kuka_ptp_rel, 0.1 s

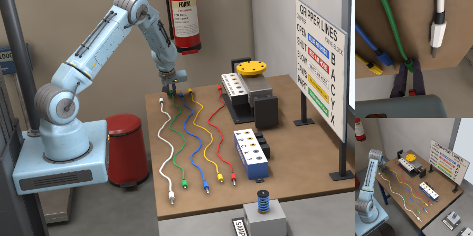R joints -34 51 20 97 -20 26 -41, 434 449 20, 1 26 -97, -100 -2 -2, 13. Torso joints 509. Camera 370 -1591 870, 4 90 -43, 99 -9 -11

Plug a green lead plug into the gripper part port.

PTP_REL {A1 0.67, A2 -0.91, A3 0.66, A4 0.61, A5 -1.30, A6 -0.36, A7 -2.12}
GRIP(0.4)
